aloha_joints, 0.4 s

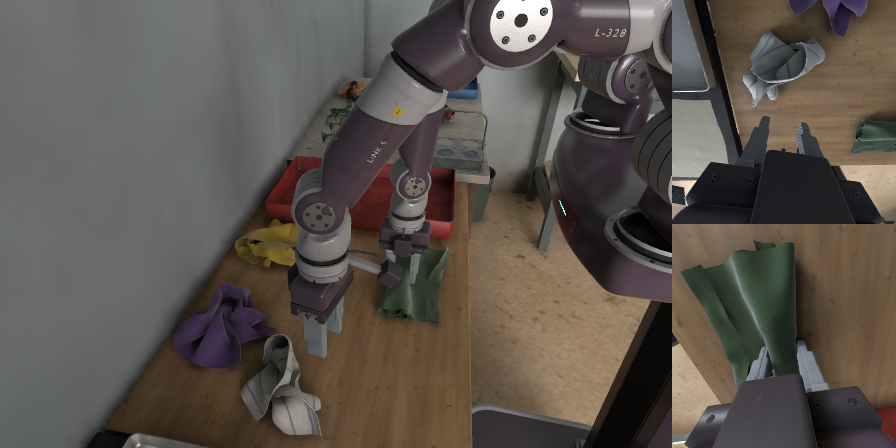R joints -25 58 19 97 1 6 -68, 392 -36 796, 1 0 -100, 100 2 1, 36. L joints 12 25 51 70 0 33 -22, 466 276 915, 1 0 -100, -17 -98 0, 40. Torso joints 774. Base. Camera 319 734 1419, 22 -81 -55, -97 -26 -2
[0.212, 0.444, 0.885, 1.221, 0.005, 0.577, -0.390, 0.43, -0.430, 1.011, 0.325, 1.692, 0.021, 0.105, -1.183, 0.39, 0.774, 0.000, 0.000, 0.000]

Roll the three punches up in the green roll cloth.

[0.212, 0.444, 0.885, 1.222, 0.005, 0.577, -0.390, 0.43, -0.430, 1.014, 0.326, 1.690, 0.017, 0.107, -1.180, 0.30, 0.774, 0.000, 0.000, 0.000]
